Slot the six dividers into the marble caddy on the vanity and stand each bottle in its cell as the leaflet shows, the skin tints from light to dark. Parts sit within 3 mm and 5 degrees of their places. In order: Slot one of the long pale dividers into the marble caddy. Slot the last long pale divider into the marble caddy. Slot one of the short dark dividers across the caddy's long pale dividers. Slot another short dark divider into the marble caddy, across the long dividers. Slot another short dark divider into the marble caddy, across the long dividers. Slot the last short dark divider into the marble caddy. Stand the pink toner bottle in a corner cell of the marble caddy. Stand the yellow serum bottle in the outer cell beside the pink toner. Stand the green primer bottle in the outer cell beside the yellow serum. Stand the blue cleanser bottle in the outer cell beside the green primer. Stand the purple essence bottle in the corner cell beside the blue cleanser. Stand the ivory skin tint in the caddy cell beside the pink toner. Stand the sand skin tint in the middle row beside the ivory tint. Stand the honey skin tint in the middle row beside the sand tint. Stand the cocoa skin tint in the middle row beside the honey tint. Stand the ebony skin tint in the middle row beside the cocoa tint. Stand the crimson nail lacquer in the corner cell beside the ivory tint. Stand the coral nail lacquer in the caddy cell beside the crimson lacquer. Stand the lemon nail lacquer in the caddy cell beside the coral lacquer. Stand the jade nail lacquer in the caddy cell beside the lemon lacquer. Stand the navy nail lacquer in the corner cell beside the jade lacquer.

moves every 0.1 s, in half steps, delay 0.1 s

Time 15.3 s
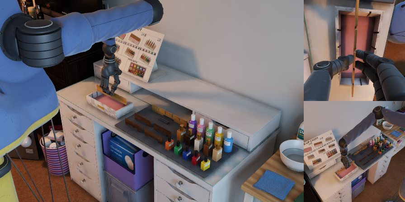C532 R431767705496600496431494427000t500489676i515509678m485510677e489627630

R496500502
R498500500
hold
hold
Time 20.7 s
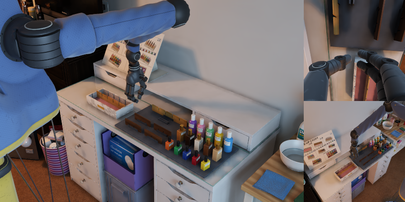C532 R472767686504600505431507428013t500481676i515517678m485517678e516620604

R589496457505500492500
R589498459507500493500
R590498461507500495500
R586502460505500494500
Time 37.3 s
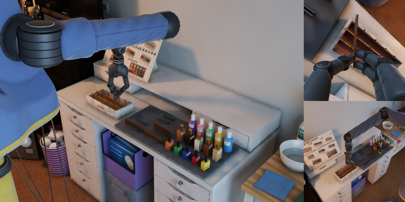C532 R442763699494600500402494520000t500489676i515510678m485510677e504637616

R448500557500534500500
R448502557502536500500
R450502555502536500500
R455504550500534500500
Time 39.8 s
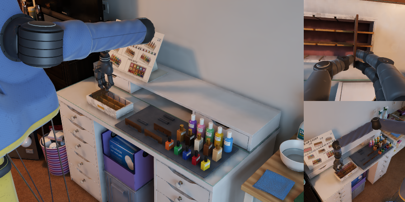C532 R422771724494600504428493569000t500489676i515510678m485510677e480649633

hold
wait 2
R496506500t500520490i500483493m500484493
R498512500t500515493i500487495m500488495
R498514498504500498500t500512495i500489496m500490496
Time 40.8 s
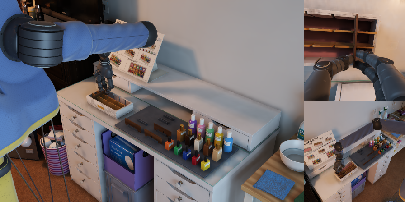C532 R422775724495599513428488568000t500488677i515510679m485510678e484653629

R499512494536500498500t500506498i500494498m500495498e556522447
R498506496522500498500i500495498m500496499
Rt500506498m500496499
Ri500495498
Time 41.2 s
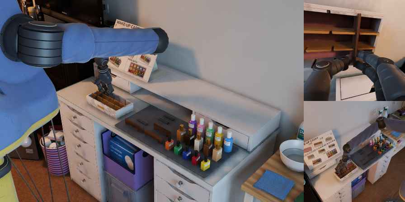C532 R421776723498594535427474564000t500488677i515510678m485511677e495656619

Rm500496499
R500502500t500504499i500497499m500497499
Rt500501500i500499500m500499500
Rt500499500i500501500m500501500
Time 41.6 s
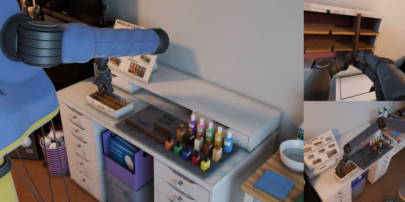C532 R422776723497593536427474564000t500488677i515510678m485511677e495656619

R500502500500500500500t500498500i500502500m500502500
Rt500497500i500503500m500504500
Rt500496500i500504500m500505501
R498500500500500500500t500496499i500506499m500507501
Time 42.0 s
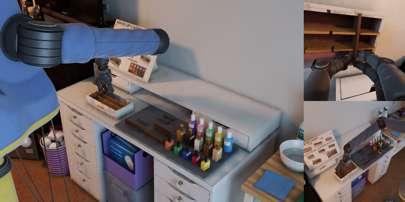C532 R422776723497593536427473563004t500485677i515512679m485512677e495656618

Rt500497500m500508502
Ri500503500m500508502
Rt500499500i500501500m500506501
R498496502m500505501
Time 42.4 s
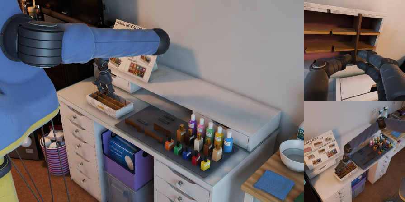C532 R422776723497593536427473563014t500482677i515517678m485518678e496656618

R498482502
R498464500m500498500
R498452496500496500500m500496500
R501452494498492500500m500495500
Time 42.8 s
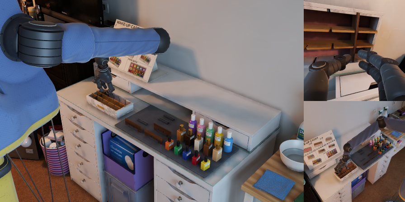C532 R422773723497593536428473563016t500481676i515517678m485522678e496655618

R505462492496484500500e512468499
R507476489494474499500
R514486483492468499500
R521488474492464499500
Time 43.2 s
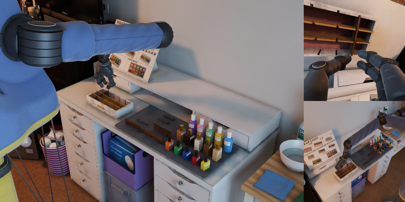C532 R423765721493594534420475554014t500481676i515517678m485518678e500648617

R528492457492464497500
R538498439492464497500e535476471
R543500428492464497500e542476462
R548500424492464497500e545476456
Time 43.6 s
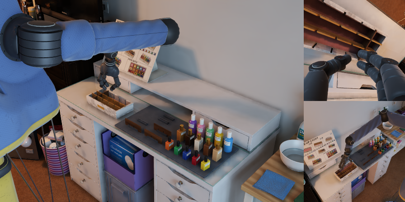C532 R429764712486596525408479532014t500481676i515517678m485517678e506642612

R548502418490464497500e540478458
R548500420492466495500e536476461
R548502420492466495500e534476461
R548502420492464495500e532478461
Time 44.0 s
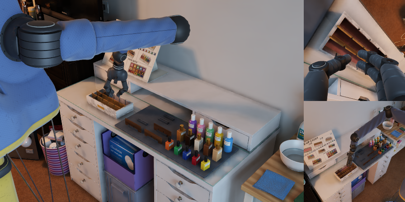C532 R440765694484597517402482507014t500481676i515517678m485517678e516636602

R548500422493464493500e530476463
R548502418493464493500e528474465
R546502420495464493500
R546500420495464493500
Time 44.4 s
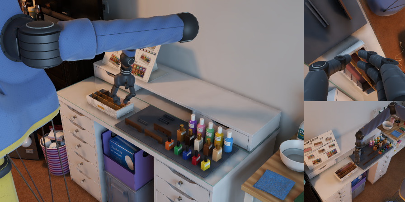C532 R451766676484598508403486480014t500481676i515517678m485517678e523630592

R546502420495466493500
R548502420495466491500e522478464
R548504418495464491500e522474462
R546504422497464492500e522482458
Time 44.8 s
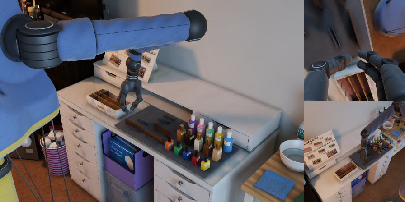C532 R462767657488599501411490455014t500481676i515517678m485517678e529625583

R541506430497466492500e517486466
R534506437497468492500e513484475
R524506456499476494500
R515504473498484496500
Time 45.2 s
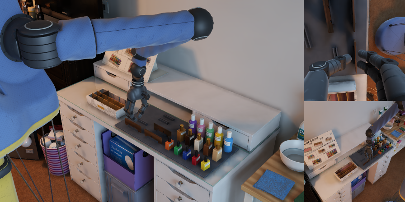C532 R472768641494600497426494433014t500481676i515517678m485517678e533621574

R508502485498492498500
hold
hold
hold
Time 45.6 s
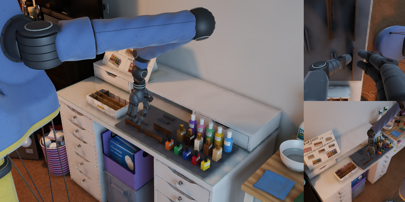C532 R474769637496600496431495428014t500481676i515517678m485517678e534620572

hold
R491516505
R487534511
R489538509e495546506
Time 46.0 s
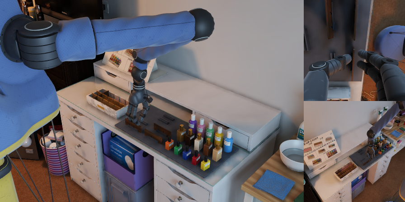C532 R473772638496600496431494428014t500481676i515517678m485517678e534622574

R494532503e501556488
R498524498e503538486
R498514498e501520494
hold
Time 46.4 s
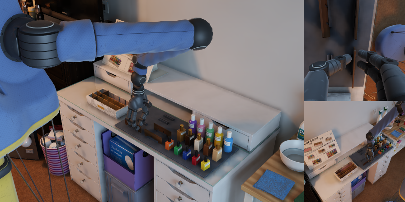C532 R472779639496600496431494428014t500481676i515517678m485517678e533631574

R498500500
R498498500
hold
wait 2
Rt500505500i500495500m500494500
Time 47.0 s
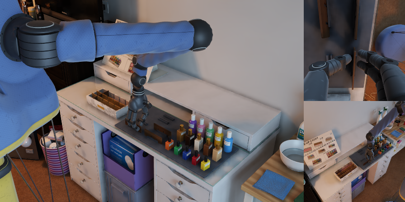C532 R472780639496600496431494428014t500481676i515517678m485517678e533632574

hold
Rt500505500i500495500m500494500
Rt500505500i500495500m500494499
Rt500505500i500495500m500494500
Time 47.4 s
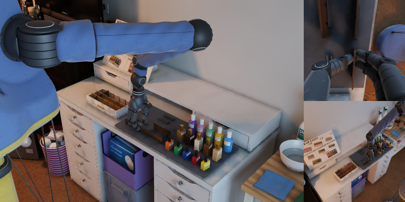C532 R472780639496600496431494428004t500486676i515513678m485512679e533632574

Rt500499500i500495500m500499500
Rt500505498i500497498m500495498
Rt500514493i500491495m500489494
Rt500523488i500486492m500483491
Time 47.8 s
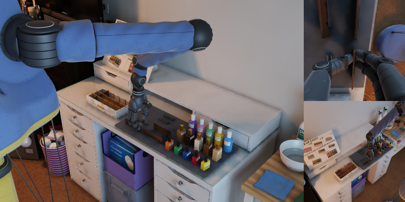C532 R472780639496600496431494428000t500487677i515510678m485510679e533632574

Rt500523487i500484492m500482491
R498488500t500522488
R498474500i500484493
R496462502500498498500
